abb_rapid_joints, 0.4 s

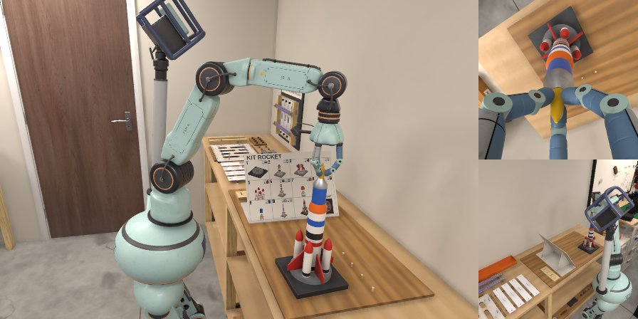R joints 34 16 75 1 84 -65, 417 -281 1248, -2 -3 -100, 85 52 -3, 9, tips 0 -13 144, 10 6 144, -10 6 144. Torso joints 310. Base. Camera -27 -1071 1595, 22 91 -34, 97 -23 2
MoveAbsJ [34.3,16.0,75.5,1.0,84.3,-65.5], vmax, fine, tool0;
g_MoveTo 8.6;
Set_thumb [0.0,-13.0,143.9];
Set_index [10.4,5.7,143.7];
Set_middle [-10.1,6.3,143.8];
Set_torso [310.0];
Set_base [0.0,0.0,0.0];

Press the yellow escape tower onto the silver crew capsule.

MoveAbsJ [34.3,16.2,76.5,1.0,83.0,-65.5], vmax, fine, tool0;
g_MoveTo 20.1;
Set_thumb [0.0,11.3,127.5];
Set_index [-17.3,-11.1,120.0];
Set_middle [18.8,-11.8,117.9];
Set_base [0.0,0.1,0.0];
